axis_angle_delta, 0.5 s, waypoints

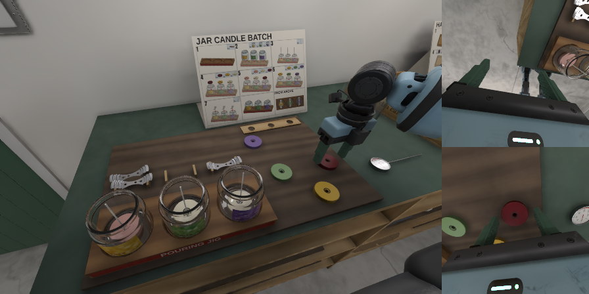R 474 -413 41, 0 0 -100, 0 -100 0, 71. L 404 302 192, 0 1 -100, -1 -100 -1, 98. Base. Head -16 42. Camera 211 -23 404, 71 -20 -68, -28 -96 0

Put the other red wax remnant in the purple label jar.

right position: -0.1 0.0 -1.2; gripper: 4.2
left position: 0.0 0.0 0.0
base: 0.0 0.0 0.0
head: 0.2 -0.1
